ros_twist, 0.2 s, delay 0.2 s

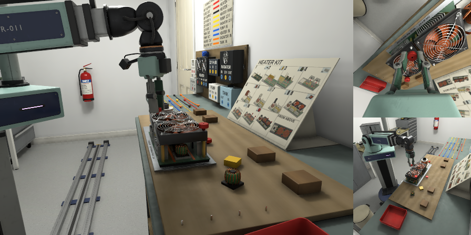R 399 351 151, 3 3 -100, -21 98 2, 24. Base. Camera 829 -141 276, -58 78 -24, 81 59 -3

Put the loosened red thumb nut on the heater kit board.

twist: {linear: {x: 0.068, y: 0.057, z: 0.039}, angular: {x: 0.19, y: 0.04, z: -1.86}}
gripper: {position: 0.018}
cmd_vel: {linear: {x: 0.000, y: 0.000}, angular: {z: 0.00}}
